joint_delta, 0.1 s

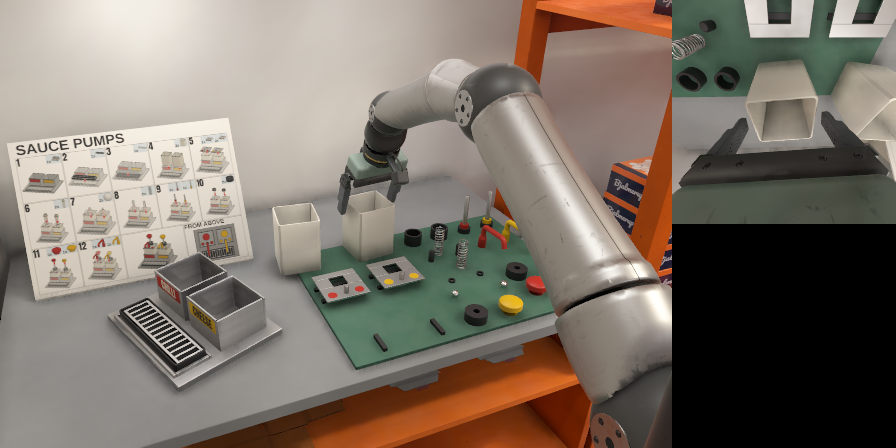R joints 8 57 3 58 2 46 -13, 793 -72 921, 34 3 -94, -9 100 0, 106. Torso joints 518. Camera -176 382 1458, 81 -32 -48, -37 -93 -1

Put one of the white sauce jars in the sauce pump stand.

R501506501508502483501500
